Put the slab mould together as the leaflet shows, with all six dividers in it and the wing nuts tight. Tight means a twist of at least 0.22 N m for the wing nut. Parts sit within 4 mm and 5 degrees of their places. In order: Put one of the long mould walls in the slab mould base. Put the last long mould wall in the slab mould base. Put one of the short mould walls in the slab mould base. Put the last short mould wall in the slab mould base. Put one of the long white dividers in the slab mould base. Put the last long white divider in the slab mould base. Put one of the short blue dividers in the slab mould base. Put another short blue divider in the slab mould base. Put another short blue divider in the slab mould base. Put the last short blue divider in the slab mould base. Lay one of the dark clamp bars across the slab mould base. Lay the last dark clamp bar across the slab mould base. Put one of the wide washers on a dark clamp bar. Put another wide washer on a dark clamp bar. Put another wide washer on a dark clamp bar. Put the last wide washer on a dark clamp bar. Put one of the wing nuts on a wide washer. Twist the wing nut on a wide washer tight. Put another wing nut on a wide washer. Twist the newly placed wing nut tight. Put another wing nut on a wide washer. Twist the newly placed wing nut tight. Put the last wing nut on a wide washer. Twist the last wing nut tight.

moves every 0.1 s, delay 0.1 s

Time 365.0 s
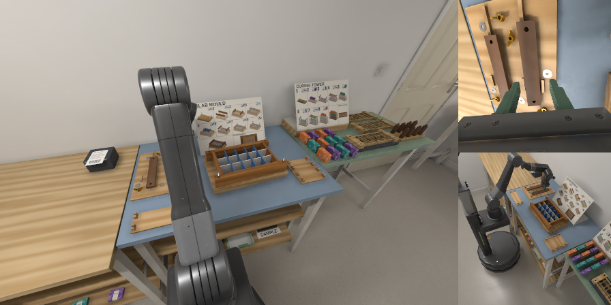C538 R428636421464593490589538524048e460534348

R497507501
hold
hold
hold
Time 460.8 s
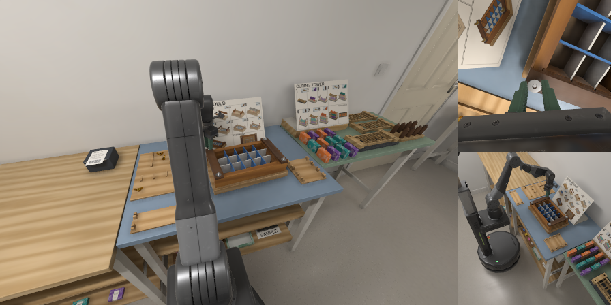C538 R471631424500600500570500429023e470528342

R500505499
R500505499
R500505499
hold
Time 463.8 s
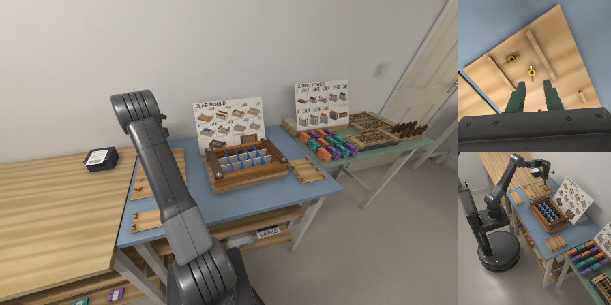C538 R405642432500600500598500481030e438547352

R499511500
R501503499
hold
hold
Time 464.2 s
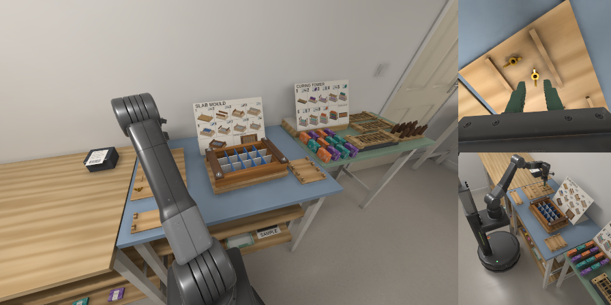C538 R404646433500600500598500482030e436550354

hold
hold
hold
R502499500
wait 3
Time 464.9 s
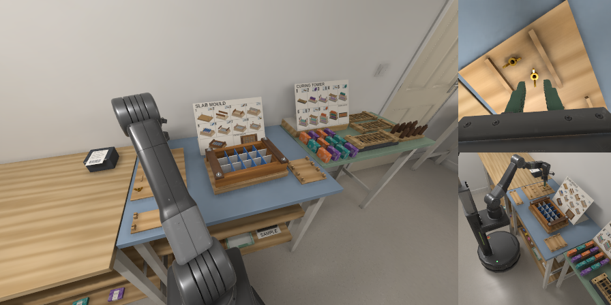C538 R404646433500600500598500482030e436550354

R500506499
R500514499
R501520499
R501521500
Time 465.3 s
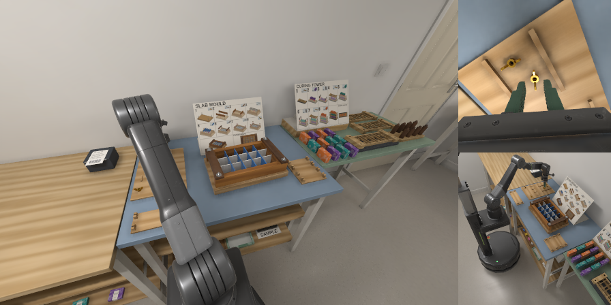C538 R404650433500600500598500482030e435551355

R501517500
R501511500
R501505499
hold
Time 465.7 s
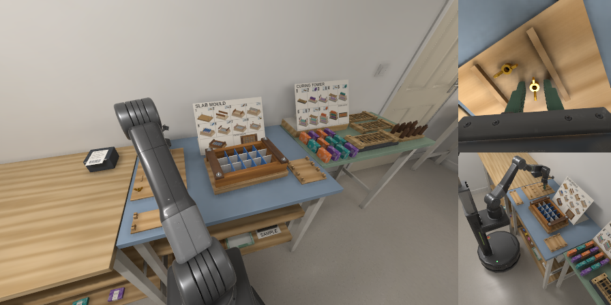C538 R404658433500600500598500482030e434555357

hold
R501499499500500500470
hold
hold
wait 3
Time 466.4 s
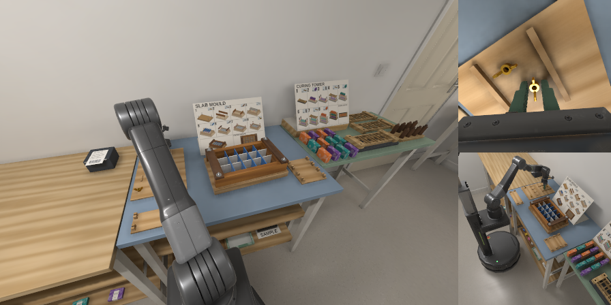C538 R404658433500600500598500482016e434555357

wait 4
R501490499
R501481499
R503471499
R506464499
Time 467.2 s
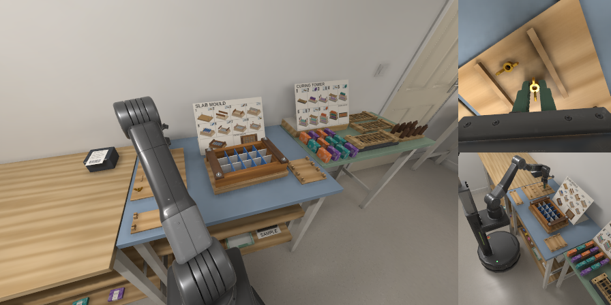C538 R404654433500600500598500482015e435553356

R512460498
R518462497
R524466496
R530471495
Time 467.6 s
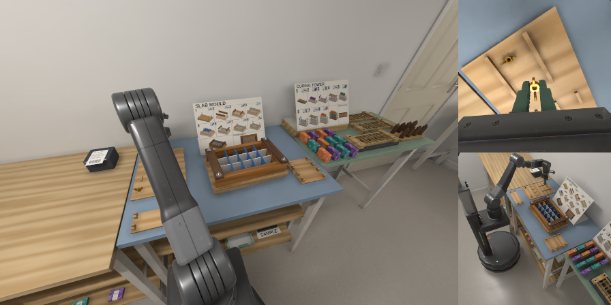C538 R409638432500600500598500482015e440545351

R535477495
R538483494
R540489494
R542493494
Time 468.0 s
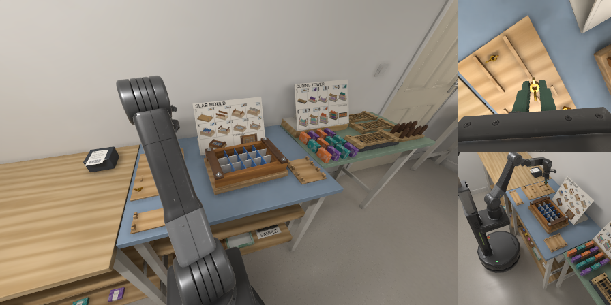C538 R423627430500600500598500482015e449537347

R542496494
R541498494
R541499494
R542500494
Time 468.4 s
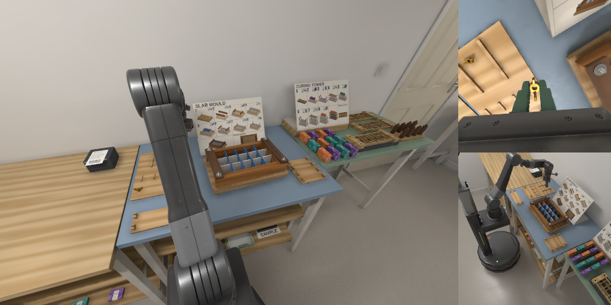C538 R442626428500600500598500482015e458531344

R542501494
R541501494
R539502494
R534504495
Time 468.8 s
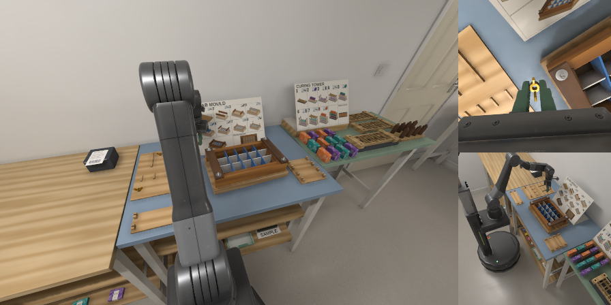C538 R460626425499600500598500482015e466528341

R523506496
R512506497
R505503499
hold
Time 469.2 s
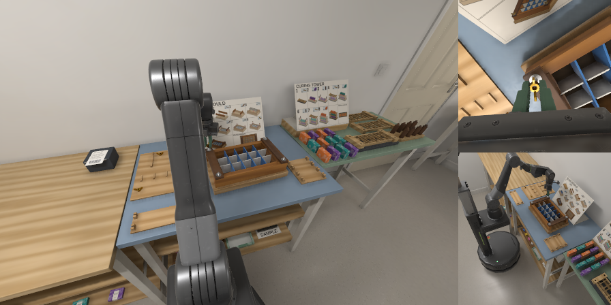C538 R471629424500600500598500482015e470528342

hold
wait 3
R499500498
hold
R499499499
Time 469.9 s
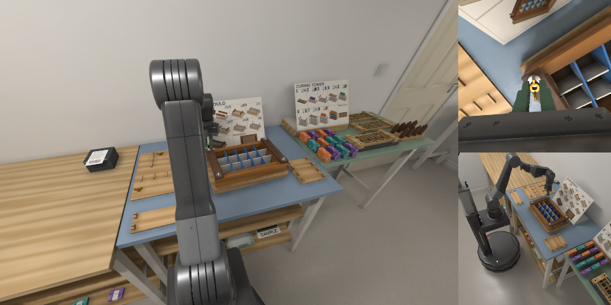C538 R471629424500600500598500482015e470528342

hold
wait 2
R501500499
R501501499
R500503499
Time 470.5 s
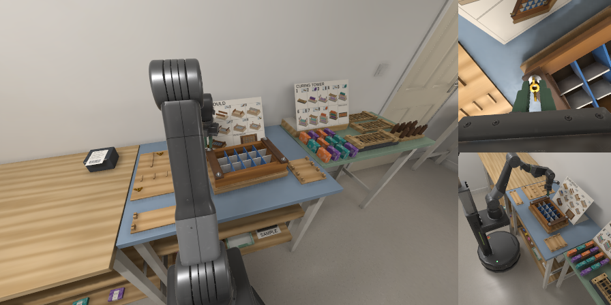C538 R471629424500600500598500482015e470528342

R500504499
R500505499
R500505499
R500505499
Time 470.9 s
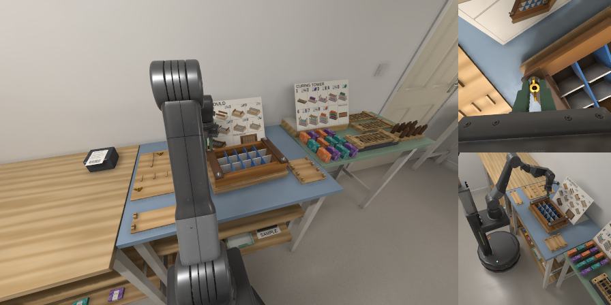C538 R471631424500600500598500482015e470528342

hold
hold
R500501499500500500535
hold
hold
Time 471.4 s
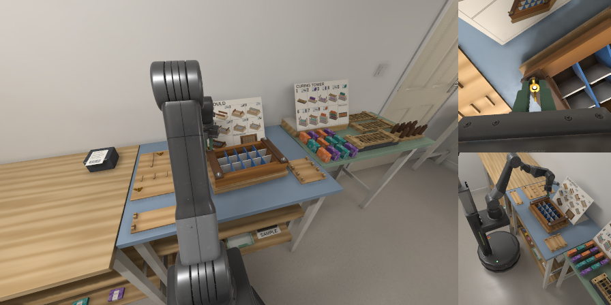C538 R471632424500600500598500482015e470529343

hold
hold
R500499499
R498497495
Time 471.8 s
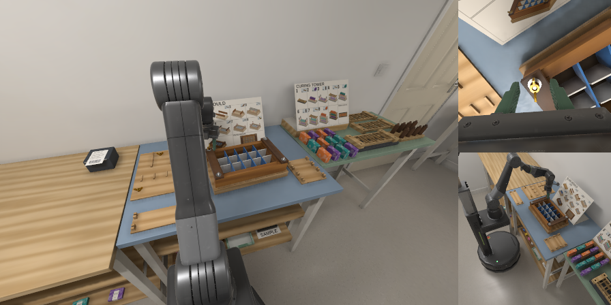C538 R471633424500600500598500482050e470529343

R494494488
R487493486
R478496491
R476499499
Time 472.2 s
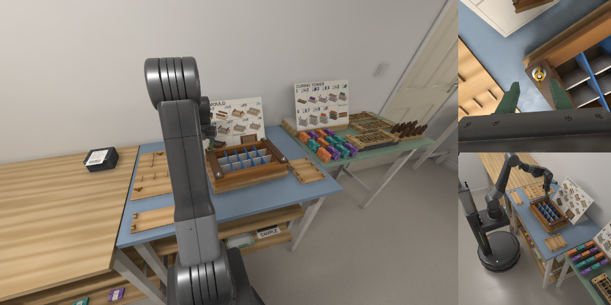C538 R467631420500600500598500482050e469526340

R480500504
R486500509
R494499515
R501499519
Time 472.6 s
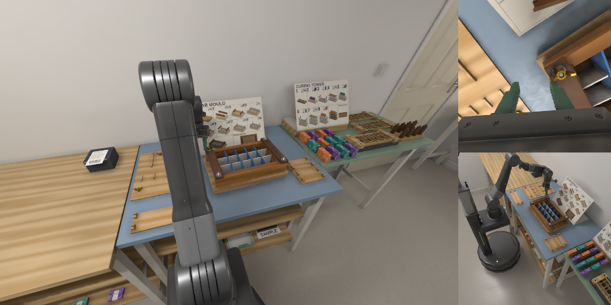C538 R459631424500600500598500482050e465529343

R505499520
R509499517501499500500
R514500508
R516499499
